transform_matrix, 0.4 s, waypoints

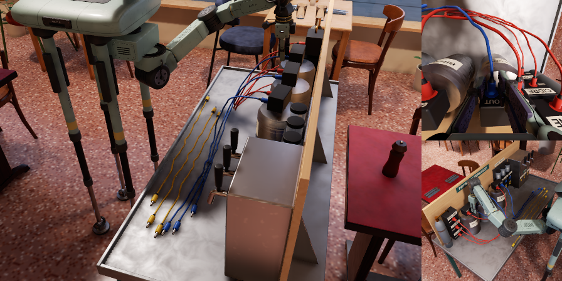R 730 216 264, 9 6 -99, 1 100 6, 25. Base. Camera 877 -1232 922, -24 75 -62, 95 30 0
matrix: -0.996 0.006 0.089 0.730 0.011 0.998 0.059 0.216 -0.089 0.059 -0.994 0.264; gripper: 0.025
base: 0.000 0.000 0.000

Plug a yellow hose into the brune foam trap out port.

matrix: -0.989 0.113 0.098 0.671 0.118 0.992 0.048 0.181 -0.091 0.059 -0.994 0.307
